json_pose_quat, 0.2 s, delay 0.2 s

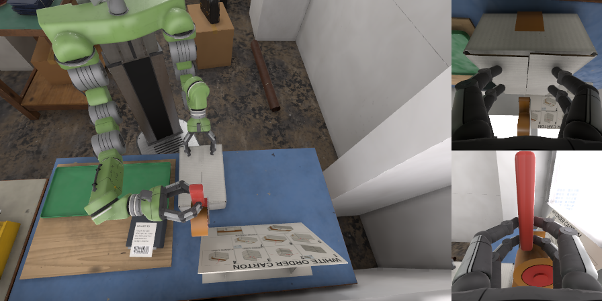R 748 -21 1119, 39 92 0, 92 -39 7, 15, tips 18 -16 145, 18 15 146, -18 14 145, -18 -17 146. L 508 86 930, 55 -24 -80, 38 92 -1, 82, tips 19 49 147, 18 -49 147, -18 -48 147, -18 48 147. Base. Camera 909 -50 1713, -40 26 -88, 46 89 5
{"right": {"position": [0.748, -0.021, 1.119], "rotation": [0.370, -0.576, -0.411, -0.602], "gripper": 0.015, "thumb": [0.018, -0.016, 0.145], "index": [0.018, 0.015, 0.146], "middle": [-0.018, 0.014, 0.145], "ring": [-0.018, -0.017, 0.146]}, "left": {"position": [0.508, 0.086, 0.930], "rotation": [0.309, 0.183, 0.931, -0.066], "gripper": 0.082, "thumb": [0.019, 0.049, 0.147], "index": [0.018, -0.049, 0.147], "middle": [-0.018, -0.048, 0.147], "ring": [-0.018, 0.048, 0.147]}, "base": [0.000, 0.000, 0.000]}

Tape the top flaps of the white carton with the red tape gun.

{"right": {"position": [0.751, -0.022, 1.093], "rotation": [0.374, -0.580, -0.408, -0.598], "gripper": 0.001, "thumb": [0.018, 0.011, 0.131], "index": [0.018, -0.025, 0.120], "middle": [-0.018, -0.024, 0.120], "ring": [-0.018, 0.025, 0.119]}, "left": {"position": [0.509, 0.084, 0.919], "rotation": [0.305, 0.186, 0.932, -0.062], "gripper": 0.086, "thumb": [0.019, 0.047, 0.148], "index": [0.018, -0.055, 0.148]}}
